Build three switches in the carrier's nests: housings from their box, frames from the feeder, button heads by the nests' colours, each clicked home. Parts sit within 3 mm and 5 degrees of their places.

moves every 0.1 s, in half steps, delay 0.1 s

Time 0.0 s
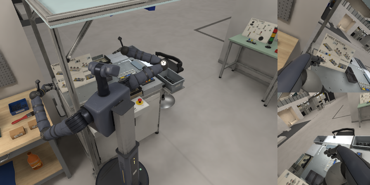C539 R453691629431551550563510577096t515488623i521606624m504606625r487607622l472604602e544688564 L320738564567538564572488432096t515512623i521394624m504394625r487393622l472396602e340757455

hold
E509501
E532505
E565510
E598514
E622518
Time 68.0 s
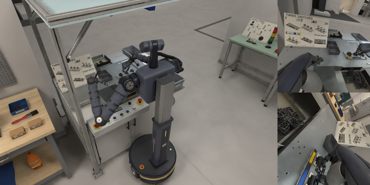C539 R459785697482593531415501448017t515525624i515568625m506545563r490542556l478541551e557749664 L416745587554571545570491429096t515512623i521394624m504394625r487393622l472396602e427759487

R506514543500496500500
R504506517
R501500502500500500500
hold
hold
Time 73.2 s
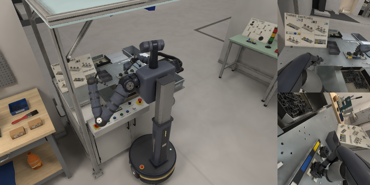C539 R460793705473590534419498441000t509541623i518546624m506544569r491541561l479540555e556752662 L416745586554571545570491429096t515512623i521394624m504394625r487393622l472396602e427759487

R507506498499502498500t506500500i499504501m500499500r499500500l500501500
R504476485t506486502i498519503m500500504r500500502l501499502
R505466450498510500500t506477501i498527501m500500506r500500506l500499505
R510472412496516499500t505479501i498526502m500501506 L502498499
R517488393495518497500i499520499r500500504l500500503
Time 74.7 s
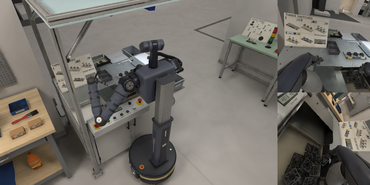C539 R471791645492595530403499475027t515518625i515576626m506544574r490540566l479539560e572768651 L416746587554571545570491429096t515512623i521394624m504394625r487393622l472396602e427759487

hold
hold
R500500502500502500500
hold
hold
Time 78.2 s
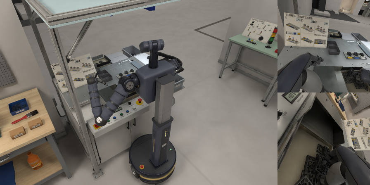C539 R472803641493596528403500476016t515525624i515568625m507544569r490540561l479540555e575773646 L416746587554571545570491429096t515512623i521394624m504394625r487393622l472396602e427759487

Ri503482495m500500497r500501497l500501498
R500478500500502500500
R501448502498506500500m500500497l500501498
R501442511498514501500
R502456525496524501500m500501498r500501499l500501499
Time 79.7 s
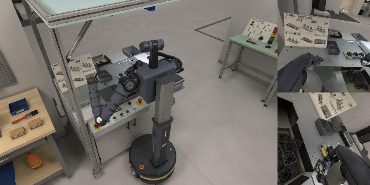C539 R474787673504598518408496539017t515525624i515568625m507545563r490542556l478542551e569769650 L416745587554571545570491429096t515512623i521394624m504394625r487393622l472396602e427759487

R506494582495534503500
R506496582495534503500
R506494582495534503500
R506494580495534503500
R506494582495534503500
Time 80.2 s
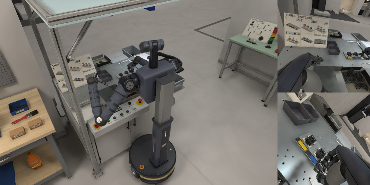C539 R475786696506599511425498566017t515525624i515568625m507545563r490542556l478542551e563766653 L416745587554571545570491429096t515512623i521394624m504394625r487393622l472396602e427759487

R506498582495530503500
R506504572498522501500
R506512557
R503512536502504500500
R502506515
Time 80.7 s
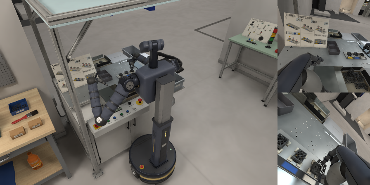C539 R477786716507600505442500582017t515525624i515568625m507545563r490542556l478542551e556760657 L416746588554571545570491429096t515512623i521394624m504394625r487393622l472396602e427759487

hold
hold
R500502500500498500500
R501514502502492499500
R503526503505486495500
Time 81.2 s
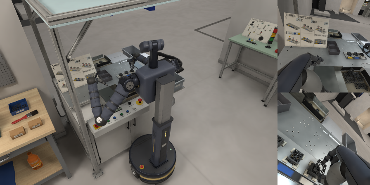C539 R477787718506600505443499582017t515525624i515568625m507545563r490542556l478542551e556760657 L416746587554571545570491429096t515512623i521394624m504394625r487393622l472396602e427759487

R501528502505490497500
R500522500502496500500
R500518500
R500514500
R500512500
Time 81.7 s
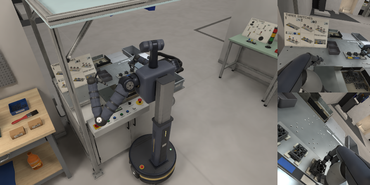C539 R477794718508599509437498578017t515525624i515568625m507545563r490542556l478542551e557762656 L416746587554571545570491429096t515512623i521394624m504394625r487393622l472396602e427759487

R500512500
hold
hold
hold
R500504500t502514497i502486497
R500502500500500500500t501505499i501495499
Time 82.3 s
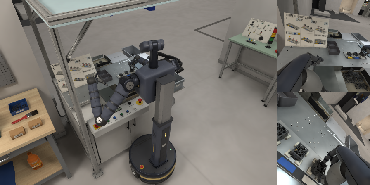C539 R477795718507599509437498578017t515525624i515568625m507545563r490542556l478542551e557762655 L416745587554571545570491429096t515512623i521394624m504394625r487393622l472396602e427759487

R500500500t500499500i500501500
R500496498t500498500i500502500
R495482495t500497500i500503500
R493470494498500500500
R495476497
Ri500501500m500499505r500498503l500500502
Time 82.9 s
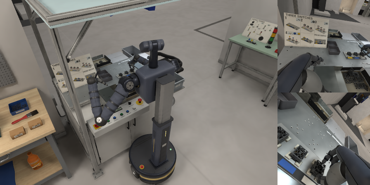C539 R477791717507599509437498578022t515521624i516572626m507545563r490542556l478542551e557761656 L416746587554571545570491429096t515512623i521394624m504394625r487393622l472396602e427759487

Rm500499506r500498506l500499503 L500500500
Rm500500506r500499505
Rm500500506r500500503l501498505
Rm500499505r500500502l500499503
Rt500505500i499494500m500499505r500500505l501499505
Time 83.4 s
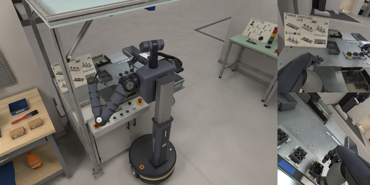C539 R476790717508599508437498578023t515521624i516572626m507544570r490541561l478540555e556761656 L416746587554571545570491429096t515512623i521394624m504394625r487393622l472396602e427759487

R500498500
R500498500500500498500t500505500i500494500r500500503
Rt500504500i501493500
Rt500504500i501493500
R500502500t500504500i500493500
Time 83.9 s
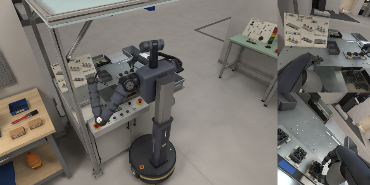C539 R476790717508599508437499578013t515526624i515566626m507543575r490540566l479539560e556761656 L416746587554571545570491429096t515512623i521394624m504394625r487393622l472396602e427759487

Rt500504500i500493500
Rt500504500i501494500
Rt500504500i501493500
Rt500504500i501494499
R500502500t500505500
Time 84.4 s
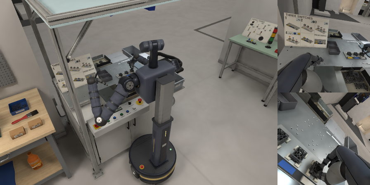C539 R476790717508599509437499578002t515532624i516555626m507543575r490540566l479539560e556761656 L416746587554571545570491429096t515512623i521394624m504394625r487393622l472396602e427759487

Rt499505500
R500502500t500505500
R500502498t500505500
R500508498t500505500
R502514500t500502499i500499500
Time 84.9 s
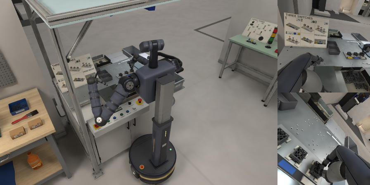C539 R476791717508599509437499578000t515538625i517552625m507543575r490540566l479539560e556761656 L416746587554571545570491429096t515512623i521394624m504394625r487393622l472396602e427759487

R502522500t501507498i501493498m500500498r500500498l500500498
R502532500t501509497i501490497m500500497r500500497l500500497
R502540500m500500497l501500497
R503546503m500500497r500500497l501500497
R505550503i502491497m500500497r500500497
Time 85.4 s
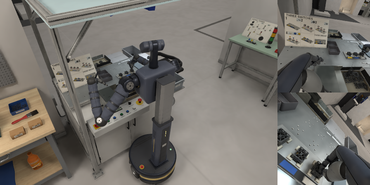C539 R476791717507599510437497578000t513542624i517551626m507543572r490540563l479539557e556761656 L417745586554571545570491429096t515512623i521394624m504394625r487393622l472396602e427759487

Rm500500497l500500498
Rt503506498m500500497r500500497l500500498
R506550508t504505498m500500497l500500498
Ri501492497m500500497r500500497l500501498
Rt503505498m500500497r499501498l500501498
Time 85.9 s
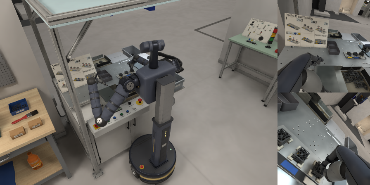C539 R475792716507599510437497578000t512543623i518551626m507544567r491540559l479539554e556762655 L417745586554571545570492429096t515512623i521394624m504394625r487393622l472396602e427759487

Rt503504498m500500497r499501498
R507546504t504503499m500501498l500501499
R507548504m500501498r500501499l500501499
R507550504t504504500m500501499
Ri501494498r500501499l500501499
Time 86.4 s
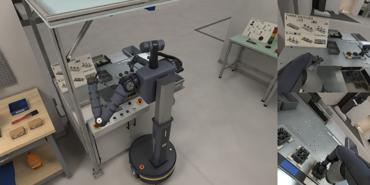C539 R475793717507599510437496578000t511544621i518549625m507544563r490541557l478541552e556762655 L417745586554571545570492429096t515512623i521394624m504394625r487393622l472396602e427759487

Rr500501499
Rt504504500
Rt504504500i500493497
R507556504r500501500
R507558504
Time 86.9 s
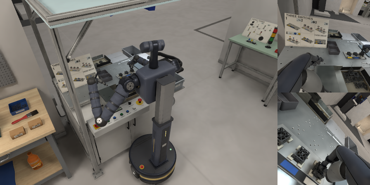C539 R475793717507599510437496578000t512545622i518549625m507545563r490542556l478542551e556762655 L417745586554571545570492429096t515512623i521394624m504394625r487393622l472396602e427759487

hold
R509560506
hold
hold
R507530504497500497500t505502500i501495498
R503502503t504493502i499505501m500499504r500498502l501498502e511496505
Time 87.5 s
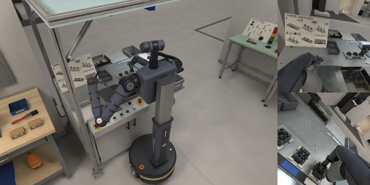C539 R475793716506599511437495578000t511545622i517549625m507545563r490543556l478542551e556762655 L417745586554571545570492429096t515512623i521394624m504394625r487393622l472396602e427759487

R500480502500500500500t504479503i498519502m500500507r500499505l501497507
R500464498t504473502i498524501m499499510r500498509l501498505
R499470496t503477502i498525500
Ri499512499m500499504r500499505l500500502
R498500500t500496500m500500502l500499502
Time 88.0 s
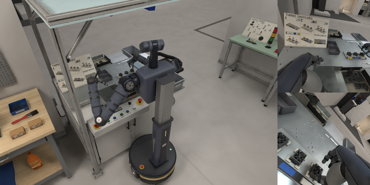C539 R475787716506599511437495578024t515520625i515574626m506543573r490541565l479539556e557761657 L416745587554571545570491429096t515512623i521394624m504394625r487393622l472396602e427759488

Rl500500502
Rl500500502
hold
hold
R500498498502486499500
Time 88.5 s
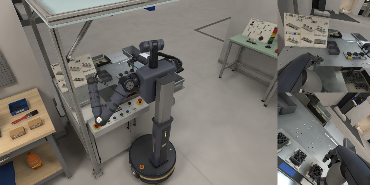C539 R475787716506599511437496578027t515518624i515576625m506543574r490540566l478539559e556760657 L416745587554571545570491429096t515512623i521394624m504394625r487393622l472396602e427759487

R500498500505474497500
R502498500505468495500
R502496499505464495500
R502496499505462495500
R502496499505464495500
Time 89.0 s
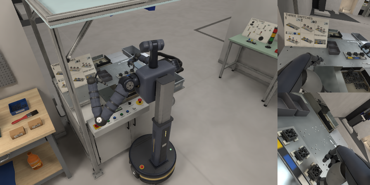C539 R475787716506598517418495558027t515518624i515576625m506543574r490540566l478539559e560759658 L416745587554571545570491429096t515512623i521394624m504394625r487393622l472396602e427759487

R502496499505464497500
R502496499505462497500
R502496500505462495500
R502498499505464495500
R502498499505464495500
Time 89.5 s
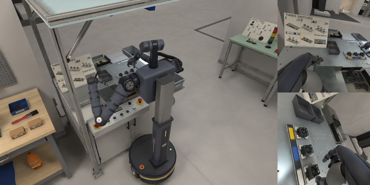C539 R475785716504597524403497525027t515518624i515576625m506543574r490540566l478539559e564756661 L416745587554571545570491429096t515512623i521394624m504394625r487393622l472396602e427759487

R502500499505464495500
R502502500505462495500
R502502500505462495500
R502502499505464495500
R502504499505464495500
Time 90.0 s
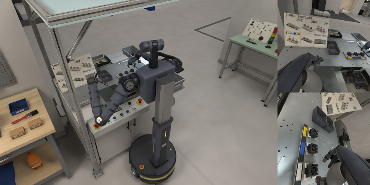C539 R476785716499595530400501490027t515518624i515576625m506543574r490540566l478539559e564752663 L416745587554571545570491429096t515512623i521394624m504394625r487393622l472396602e427759487

R502504499505462495500
R502502499505462495500
R502504499505464495500
R502502500505466497500
R502502499503472497500
